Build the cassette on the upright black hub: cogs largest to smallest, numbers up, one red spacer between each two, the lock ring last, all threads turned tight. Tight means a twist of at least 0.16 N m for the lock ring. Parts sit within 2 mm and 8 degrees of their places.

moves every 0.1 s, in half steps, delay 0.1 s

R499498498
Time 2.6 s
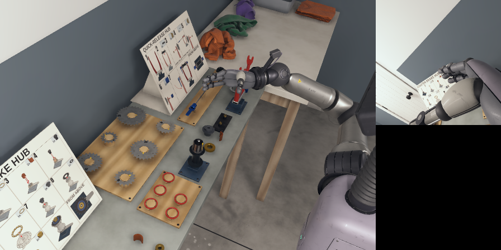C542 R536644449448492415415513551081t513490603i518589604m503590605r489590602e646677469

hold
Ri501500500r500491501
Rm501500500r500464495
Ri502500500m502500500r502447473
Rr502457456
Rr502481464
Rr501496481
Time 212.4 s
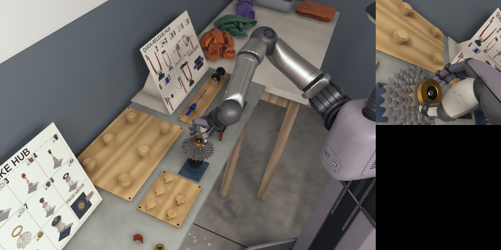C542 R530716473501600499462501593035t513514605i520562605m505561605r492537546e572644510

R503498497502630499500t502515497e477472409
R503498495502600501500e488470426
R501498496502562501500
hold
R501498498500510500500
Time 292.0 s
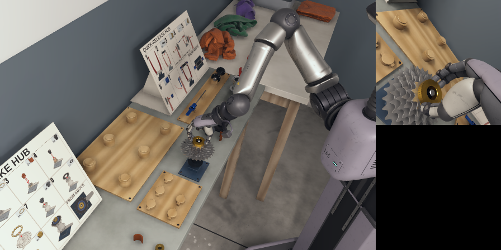C542 R530716472499600500407499537035t511516604i520563605m505563605r492536546e587626512

R499500498500518500500i499492499
R499500498500530500500
R499500496500536500500t507520496i499491499m500492498
R499500496500538500500
R499500496502538499500t508519496
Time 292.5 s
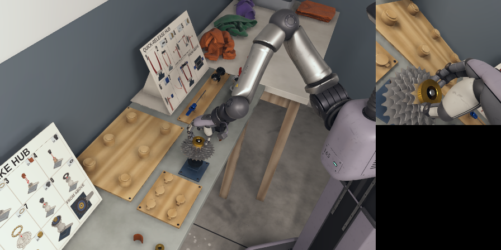C542 R530716472500600500415500553035t511515604i520563605m505563605r492536546e585625508

R499500498500538500500m500493498
R499500496500538500500e484504474
R499500496500532500500t508518496i498492498
R499500498m499493498
Rt509517496
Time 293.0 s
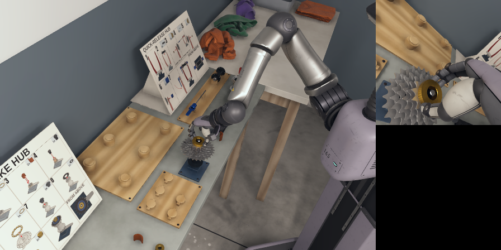C542 R530716472500600500430500572036t511515604i519563605m506564605r492536546e582625502

Rt509518496m499492498
Rt509519496
Rt509521496i499491499
Rt504510498i500496499m500496499
Rt499500500i500499500m501500500
Rt500498500i500501500m500501500
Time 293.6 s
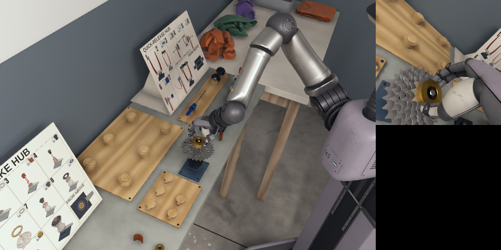C542 R530716472500600500431500572037t511514604i520564605m505564605r492536546e582625502

Rt501497500i499503500m500503500
Rt501497500i499504500m499504500
Ri500503500
Ri500501500m500503500
Rm500503500
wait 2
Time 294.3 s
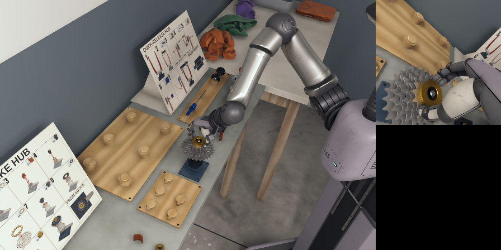C542 R530716472500600500431500573045t511510604i519567605m505569605r492536546e582625502

hold
hold
Rm500501501
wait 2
Rt502505500i501495500m500495500r500498509
R500498500
Rt502505500i501495500
Rt501499500i500499500m500495500
Rt501505500i500498500m500498500
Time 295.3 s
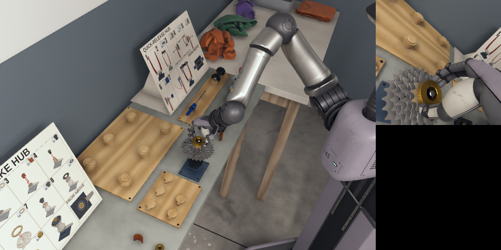C542 R529716472500600500431500573039t512512605i520563605m505563605r492534555e582625502

Rt501513498i499495499m500496499r500500498
Rt501521496i499491499m500493498
Rt501521495i499491498m500493497r500500497
Rt502522495i499489498m500491497
R502498499500502500500r500500498
R502498499500514500500t501521495r500500498
R502498499500526500500t500518496i499491498m500492498r500500498
